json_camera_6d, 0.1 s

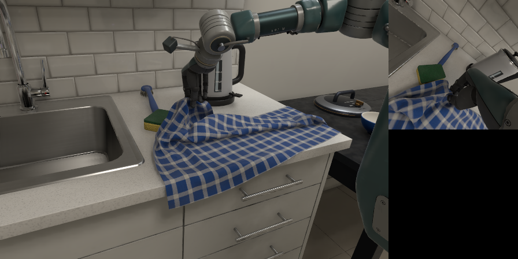R -9 -78 755, -3 90 44, -36 -42 83, 0, tips 14 36 125, 21 49 125, 4 49 125, -13 47 121, -28 49 110. Camera 354, 3 -90 -44
{"arm": {"position": [-0.009, -0.078, 0.755], "rotation": [-0.931, 0.134, -0.341, -0.365, -0.422, 0.830], "gripper": 0.000, "thumb": [0.014, 0.036, 0.125], "index": [0.021, 0.049, 0.125], "middle": [0.004, 0.049, 0.125], "ring": [-0.013, 0.047, 0.121], "little": [-0.028, 0.049, 0.110]}}

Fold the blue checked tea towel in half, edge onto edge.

{"arm": {"position": [-0.009, -0.082, 0.746], "rotation": [-0.931, 0.134, -0.341, -0.365, -0.421, 0.831], "gripper": 0.000, "thumb": [0.017, 0.055, 0.118], "index": [0.020, 0.040, 0.121], "middle": [0.004, 0.046, 0.123], "ring": [-0.013, 0.048, 0.121], "little": [-0.028, 0.050, 0.109]}}
